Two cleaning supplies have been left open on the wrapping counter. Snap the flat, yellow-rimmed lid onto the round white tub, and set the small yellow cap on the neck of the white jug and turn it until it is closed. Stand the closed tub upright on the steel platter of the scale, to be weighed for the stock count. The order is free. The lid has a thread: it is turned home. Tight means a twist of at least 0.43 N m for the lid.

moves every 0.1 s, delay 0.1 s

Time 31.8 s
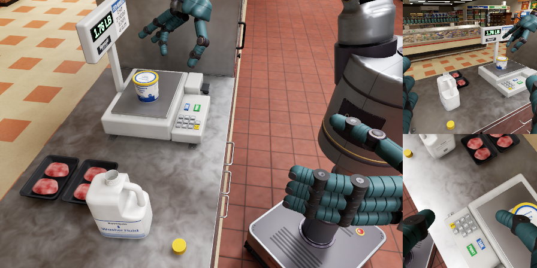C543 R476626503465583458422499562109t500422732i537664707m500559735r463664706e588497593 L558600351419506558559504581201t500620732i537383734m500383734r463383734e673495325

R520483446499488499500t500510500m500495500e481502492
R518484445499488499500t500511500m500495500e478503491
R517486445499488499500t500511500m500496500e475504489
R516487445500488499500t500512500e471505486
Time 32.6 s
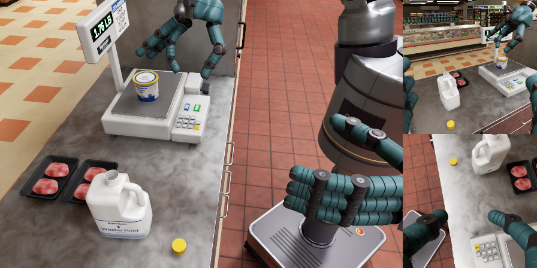C543 R490616459482585450406500533071t500446732i537664707m500546735r463664706e570495581 L558600351419506558559504581201t500620732i537383734m500383734r463383734e674495325

R509495443500489500500t500502500m500499500e458513473
R508497443500489500500t500504500i500501499m500503500r500501499e457515470
R507499442500489500500i500504496m500502500e457517468
R505501443500489501500i500504496e458519465
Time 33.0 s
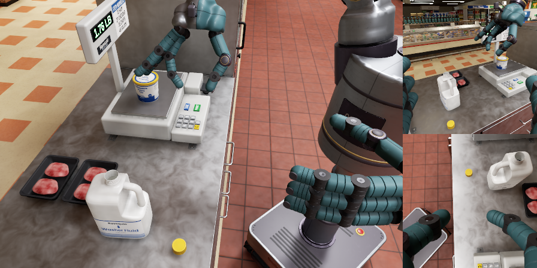C543 R494615435491585449402501517066t500449732i537658712m500544734r463663707e554500570 L558600351419506558558504581201t500620732i537383734m500383734r463383734e674495326

R504503444500489501500i500506494e458522463
R503505444500489501500i500506494e459524460
R502508444500490501500i500506494e460526456
R500512444501490502500i500506494e462527451
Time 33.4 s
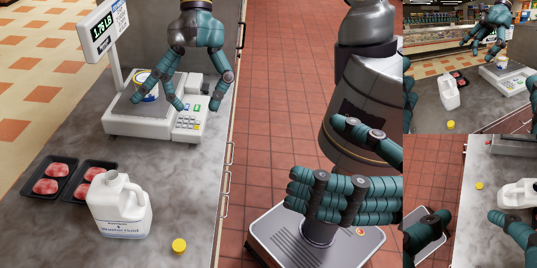C543 R495617408502586449400501499066t500451732i537658712m500545734r463664706e533512550 L558600351419506558558504581201t500620732i537383734m500383734r463383734e674495326

R497515445502490502500e464527445
R496518446504490502500i500507494
R494523449506490503500
R493528452507490504500
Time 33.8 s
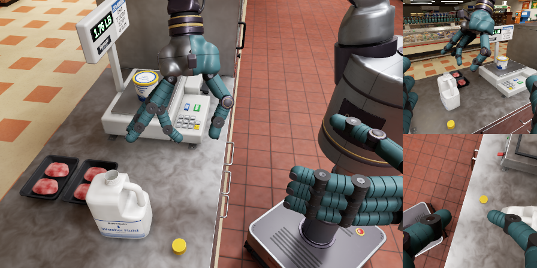C543 R494623388509588453401502485066t500451732i537658712m500545734r463664706e522521532 L558600351419506558558504581201t500620732i537383734m500383734r463383734e674495326

R491534457507490504500
R489540463507490505500
R487546471507490506500
R486549478507490506500
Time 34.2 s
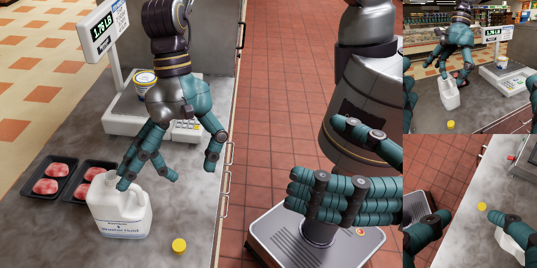C543 R491637370514593465405503468066t500451732i537664707m500545734r463664707e513534505 L558600350419506558558504581201t500620732i537383734m500383734r463383734e674495326

R487552486507491506500
R488554492507491507500
R488555497507491507500
R489555501507492507500
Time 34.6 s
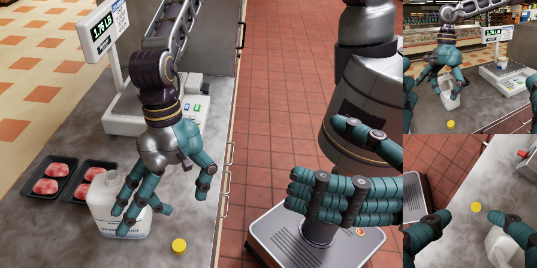C543 R486659363514597478411502454066t500451732i537664707m500545734r463664707e512548484 L558600350419506558558504581201t500620732i537383734m500383734r463383734e674495326

R491556504507495507500
R493556506506497508500
R494555507506499508500
R495553507506500507500
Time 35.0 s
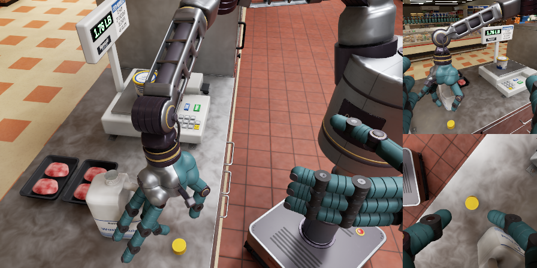C543 R482683363509599490416502446066t500451732i537664707m500545734r463664707e513560471 L558600350419506558558504581201t500620732i537383734m500383734r463383734e674495326

R497546506505501506500
R498539505504500505500
R499528504503500505500
R500519503502500503500
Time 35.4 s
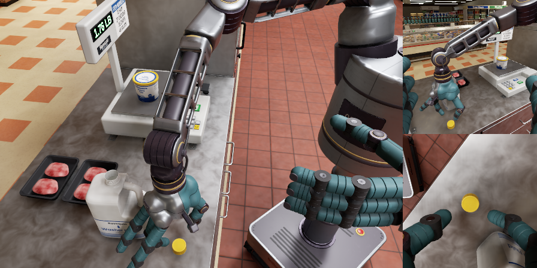C543 R481703364503600498416501446066t500451732i537664707m500545734r463664707e516570462 L558600350419506558559504581201t500620732i537383734m500383734r463383734e674495326

R500509502
R499502503500500502500
hold
hold
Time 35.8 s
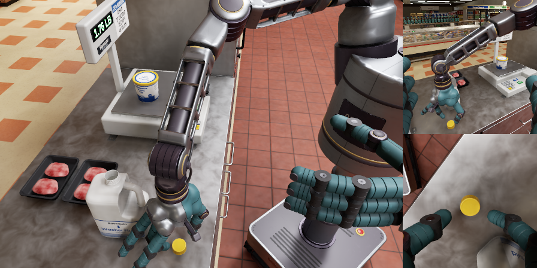C543 R481708365500600500416500446066t500451732i537664707m500545734r463664707e517573459 L558600350419506558559504581201t500620732i537383734m500383734r463383734e674495326

hold
hold
R500499502
R500499504
R500499504
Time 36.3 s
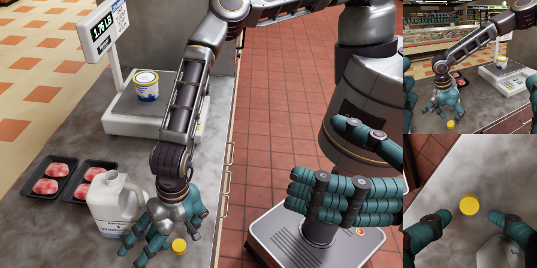C543 R480708365500600500416500446066t500451732i537664707m500545734r463664707e517572460 L558600350419506558559504581201t500620732i537383734m500383734r463383734e674495325

R500499503
hold
hold
R501499501t500501500
R501505501t500502500m500498500
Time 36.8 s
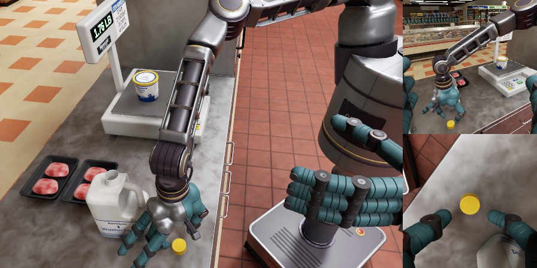C543 R480709366500600500416500446066t500451732i537664707m500545734r463664707e517573460 L558600350419506558559504581201t500620732i537383734m500383734r463383734e674495325

R501513500t500507498i500497503m500490498r500495505
R501519500500500499500t500502500i500500499m500498500r500500501
R502520500t500508498i500497502m500489498r500495505
R501518501t500499501i500502498m500504501r500502498
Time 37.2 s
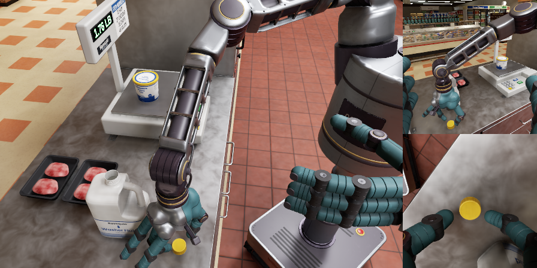C543 R480716365501600501416501446056t500456731i537662708m500540734r463661709e519579457 L558600350419506558559504581201t500620732i537383734m500383734r463383734e674495326

R501514501
R500510502
R501507502r500505495
hold
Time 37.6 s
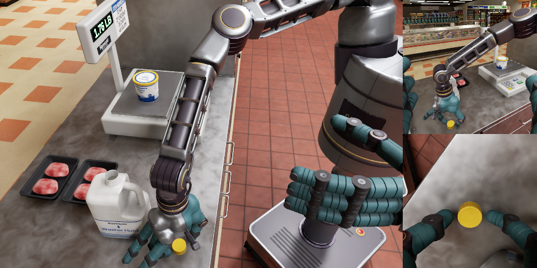C543 R481722365501600500416501446060t500455732i537664707m500543734r463661710e520583456 L558600350419506558559504581201t500620732i537383734m500383734r463383734e674495326

hold
Rr500505495
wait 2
Rt500499500m500501501
L501498503
L501497504
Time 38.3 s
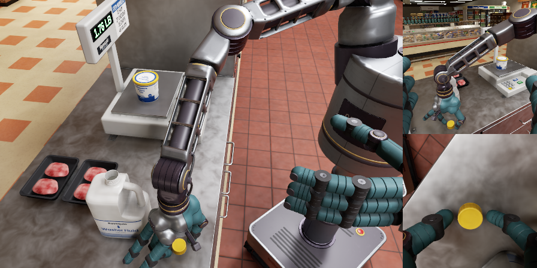C543 R481722365501600500416501446060t500454732i537664707m500543734r463660710e520582457 L558600350419506558559504581201t500620732i537383734m500383734r463383734e674495325

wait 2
R500499501
hold
Rt500504500m500497500r500504496
Rt500505500m500495500
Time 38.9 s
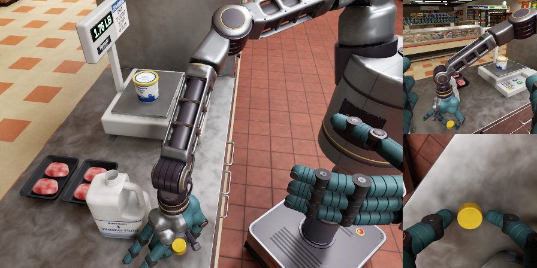C543 R480722365500600500416500446060t500454732i537664707m500542735r463660710e520582457 L558599351419506558559504581201t500620732i537383734m500383734r463383734e674494326

Rt500505500
Rt500505500m500495500
R501499502t500505500m500495500
Rt500505500m500495500
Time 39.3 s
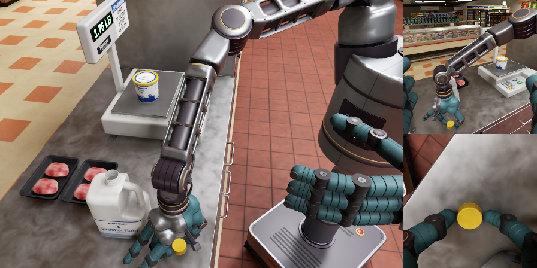C543 R480722365500600500416500446049t500460732i537664707m500537734r463659711e520582456 L558599351419506558559504581201t500620732i537383734m500383734r463383734e674494326

Rt500505500m500495500
Rt500501500m500499500 L500498502
Rt500506498i500496504m500491497r500503498
Rt500511496i500490508m500482494r500498502
Rt500515495i500490508m500477492r500492506
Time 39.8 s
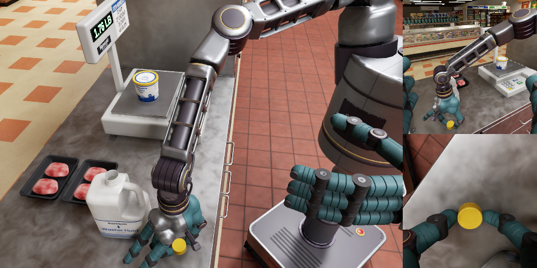C543 R480722365500600500416500446044t500463732i537664707m500535735r463660711e520582457 L558599351419506558559504581201t500620732i537383734m500383734r463383734e674494326

Ri500490508r500490508
Ri500490507m500478493r500490508
Ri500490507r500490507
Ri500489507r500490507
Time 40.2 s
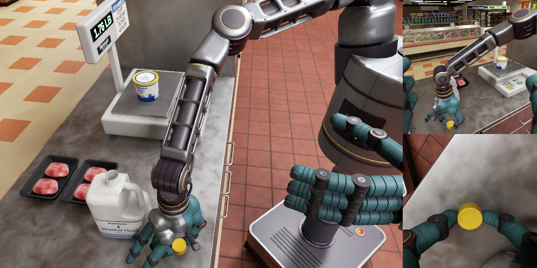C543 R480722365501600500416501446041t500464731i537651717m500533734r463651718e520583456 L558599351419506558559504581201t500620732i537383734m500383734r463383734e674494326

Ri500489507r500494504
Ri500489506r500493504
Ri500489506
Ri500491505r500495503
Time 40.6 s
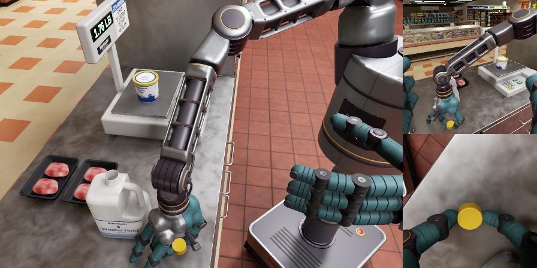C543 R480722365501600500416501446041t500464731i537637726m500533734r463641725e520583456 L558599351419506558559504581201t500620732i537383734m500383734r463383734e674494326

R501499501i500491504r500495503
hold
hold
R500491501 L496505504500499500500t500496500i500504500m500504500r500504500
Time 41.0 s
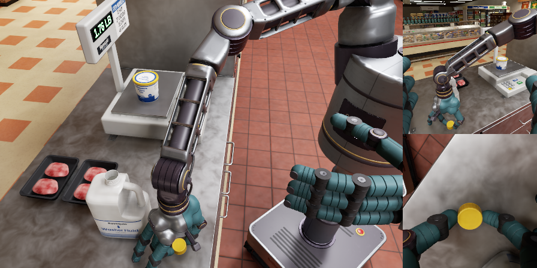C543 R480722365501600500416501446041t500464731i537626732m500533734r463634728e520583456 L558599351419506558559504581201t500620732i537383734m500383734r463383734e674494326

R500481500500501500500 L490513507500498499500t500491500i500509500m500509500r500509500
R498467497500503500500 L482524511499496499500t500488500i500512500m500512500r500512500
R496457495500504500500 L476532514499495498500t500490500i500511500m500511500r500511500
R493449493500505500500 L471538517499494498500t500492500i500511500m500511500r500511500
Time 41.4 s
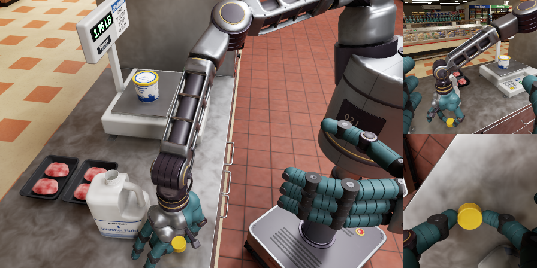C543 R480713364500600500415500448041t500464731i537625732m500533734r463633729e518575458 L553607353417507556556504583186t500609732i537394735m500394735r463394735e669501322

R491447493500506499500 L469540517498493497500t500494500i500511500m500511500r500511500
R488446493500506499500 L468541517498492497500t500494500i500511500m500511500r500511500
R485446496501506499500 L468541516498492496500t500493500i500509500m500509500r500509500
R482446499501506499500 L467540517498492496500t500492500i500504500m500504500r500504500
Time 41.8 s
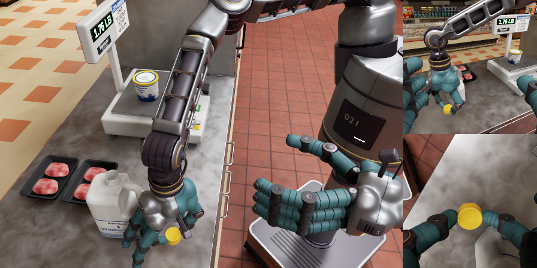C543 R477695361499600499411499454041t500464731i537625732m500533734r463633729e517566458 L541622358414509550550503587168t500602733i537406735m500406735r463406735e662511318

R481448503501506499500 L467540516498492496500t500491500i500503500m500503500r500503500e468533496
R477450508500506499500 L466540516499492496500t500502500i500501500m500501500r500501500
R475452513500506500500 L466540516499492496500t500497500i500505500m500505500r500505500
R473455518500506500500 L466539516498492496500t500498499i500501500m500501500r500501500
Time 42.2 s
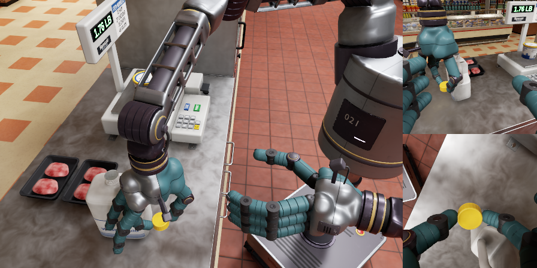C543 R469674361500600500408500462041t500464731i537625732m500533734r463633729e517556459 L527639364410512541542502591155t500594733i537411735m500411735r463411735e649527315

R473456521500506499500 L466539516498492496500i500501500m500501500r500501500
R471460526501506499500 L466539516499492496500t500490500i500504500m500504500r500504500
R470464529501506500500 L466540515499492496500t500499500i500499500m500499500r500499500
R469469532501506500500 L467540514499492496500t500499500
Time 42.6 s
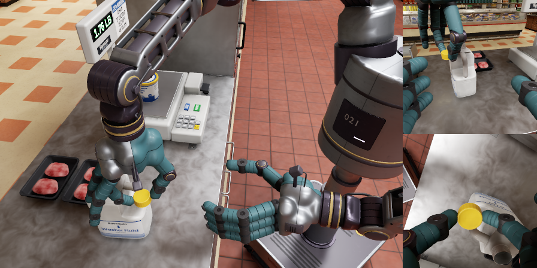C543 R457657370500600499405500470041t500464731i537625732m500533734r463633729e516549463 L512657370407516532533501594149t500591732i537414735m500414735r463414735e637543316

R469472535501506500500 L467539515499493496500
R470479537501506500500 L467540515499492496500
R471485535500506500500 L466540515499492496500
R474493529500505500500 L467540515499492496500
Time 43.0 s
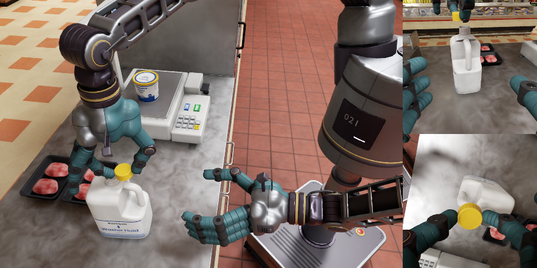C543 R442646385500600500402500479041t500464731i537625732m500533734r463633729e515545471 L496676376405520523523500597149t500590732i537413735m500413735r463413735e620564323

R477498523501504500500 L467539515499492496500
R485502515 L468538513499492496500
R491502509 L469535512499493496500
R496500504 L472527510499494497500e478528524
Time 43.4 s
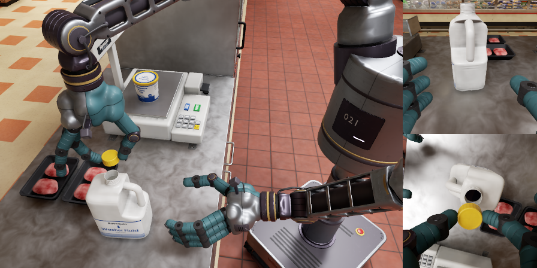C543 R433645393502600499401502484041t500464731i537625732m500533734r463633729e515548470 L483691381404523515515500599149t500590732i537412735m500412735r463412735e611575331

L476520508
L483512503
L488504501
L494500500500499499500
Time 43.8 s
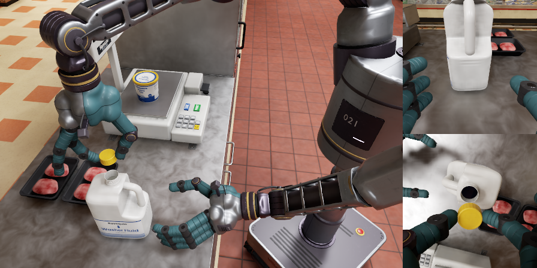C543 R432646394501600500401501484041t500464731i537625732m500533734r463633729e515549469 L472702384404525510511500599149t500590732i537412735m500412735r463412735e604586339

R503498500500500501500
hold
hold
L501498500
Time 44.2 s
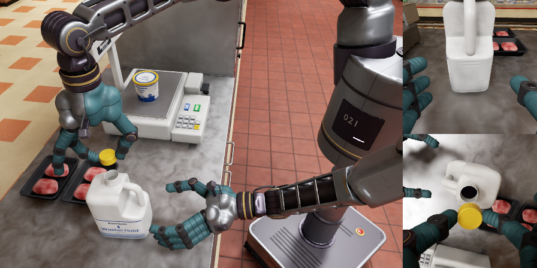C543 R432646394500600500401500484041t500464731i537625732m500533734r463633729e515549470 L470702384404526510510500600149t500590732i537412735m500412735r463412735e603586340

hold
L501498499
R505497499 L502498497
hold
R504497499
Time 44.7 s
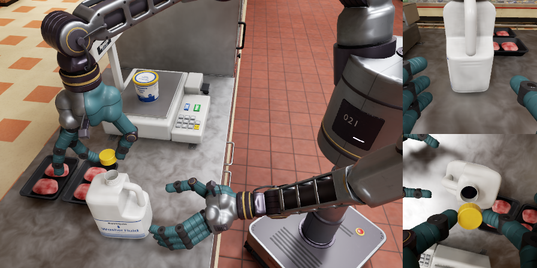C543 R432646394500600500401500484041t500464731i537625732m500533734r463633729e515548470 L470702384404526509510500600149t500590732i537412735m500412735r463412735e603586340

hold
hold
R502500498 L493500501
R503501495 L484503501
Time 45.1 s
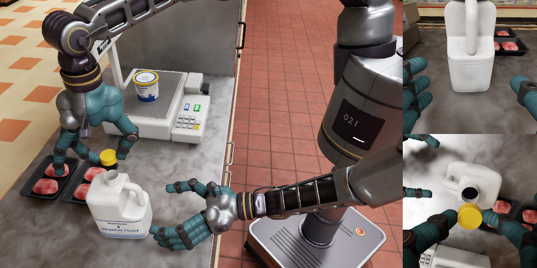C543 R432646394500600500401500484041t500464731i537625732m500533734r463633729e515549470 L470702384404526509510500600149t500590732i537412735m500412735r463412735e603586340

R504504492 L472506502
R504505490 L465509503t500497500i500502500m500502500r500502500
R504506490 L463508505t500495500i500504500m500504500r500504500
R503504492 L467508504i500504500m500504500r500504500
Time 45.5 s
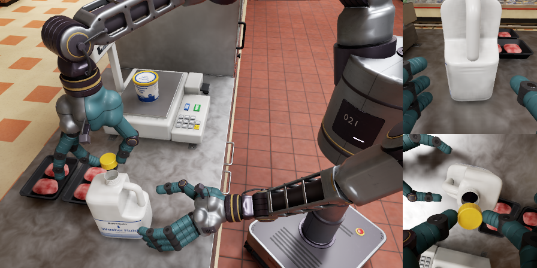C543 R433648391500600500401500484041t500464731i537625732m500533734r463633729e515551467 L459705384404525510511500599149t500590732i537413735m500413735r463413735e599591346

R504503494 L473505503i500505500m500505500r500505500
R504502495 L478504502t500498500i500505500m500505500r500505500
R504503496 L484502502t500498500i500505500m500505500r500505500
R503503498 L490501501t500497500i500505500m500505500r500505500
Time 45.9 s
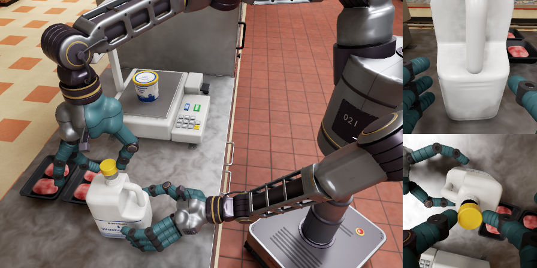C543 R433650388500600500401500484041t500464731i537625732m500533734r463633729e516553463 L446709386404525511511500599139t500586732i537418735m500418735r463418735e594597354

R503503499 L496500501t500497500i500505500m500505500r500505500
R503503499 Lt500497500i500505500m500505500r500505500
R504504499 Lt500496500i500505500m500505500r500505500
R504504500 Lt500496500i500505500m500505500r500505500
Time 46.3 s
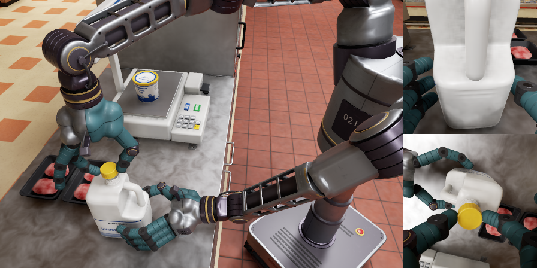C543 R433653387500600500401500484041t500464731i537625732m500533734r463633729e517554462 L443710386404525510510500599131t500583732i537424735m500424735r463424735e593599357

R503505500 Lt500495500i500505500m500505500r500505500
R503505501 Lt500495500i500505500m500505500r500505500
R503505501 Lt500495500i500505500m500505500r500505500
R503504501 Lt500495500i500505500m500505500r500505500
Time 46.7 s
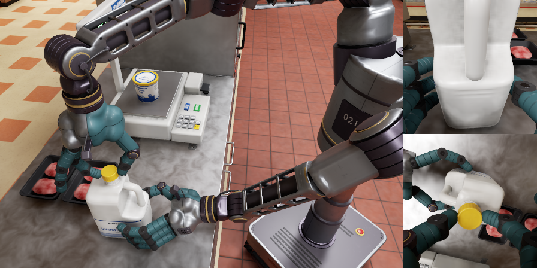C543 R433655387500600500401500484041t500464731i537625732m500533734r463633729e517556461 L443710386404526510510500600120t500579732i537430735m500430735r463430735e593599357

R503505501 Lt500496500i500505500m500505500r500505500
R503506501 Lt500501500i500501500m500505500r500505500
R502503500 Lm500500499r500505500
R503501500 Lm500499500r500505500
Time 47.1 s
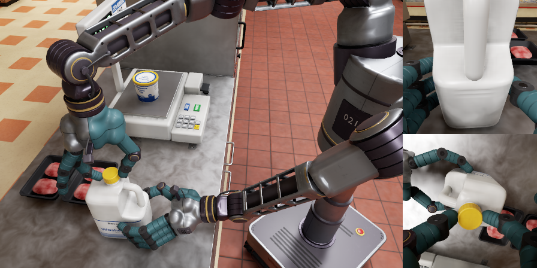C543 R433658387500600500401500484040t500465731i537625732m500533734r463633729e516558461 L443710386404526509510500600114t500577732i537433735m500434735r463436735e593599357

R503501500 Lt500496500i500501500m500501500r500501500
Lt500489500i500505500m500505500r500503500
R502500499 Lt500482499i500508499m500509499r500507499
Lt500481499i500509499m500509499r500508499
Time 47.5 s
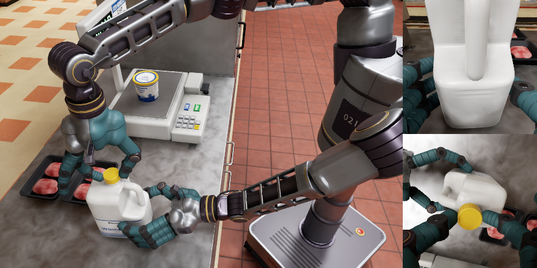C543 R433659387500600500401500484040t500464731i537625732m500533734r463633729e516558462 L443710386404526510510500599113t500576732i537433735m500434734r463437735e593599357

Lt500481499i500510499m500510499r500510499
R502499498 Lt500481499
R502499498500502500500t500519495m500476492 L500498498
R502499498500512500500t500526491i500501500m500465486r500500499
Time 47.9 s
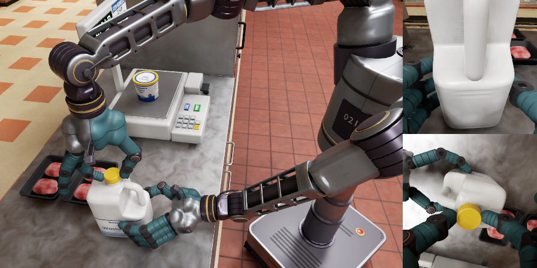C543 R433659387500600500401500484040t500463731i537625732m500532733r463633729e516558462 L444710387404526510510499599111t500575732i537435734m500436734r463438734e593599357

R501499498499524500500t500527490m500463485e504505486
R502499499499536500500t500528490i500499500r500498500 L500498497
R502499499500544501500r500494502
R502499499500548500500r500493503
